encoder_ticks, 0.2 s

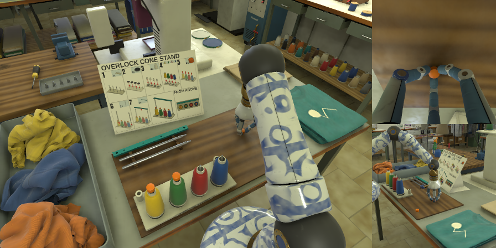R joints 14 53 -25 86 27 47 -108, 518 -270 29, 0 0 -100, 51 86 0, 18, tips 0 -17 145, 15 8 145, -15 8 146. Torso joints 541. Base. Camera 28 261 732, 63 -33 -70, -47 -88 -1
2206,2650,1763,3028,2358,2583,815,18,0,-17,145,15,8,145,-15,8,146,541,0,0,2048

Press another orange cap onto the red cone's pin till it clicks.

2179,2591,1752,3076,2341,2594,831,4,0,-12,143,8,4,142,-7,4,142,541,0,0,2048
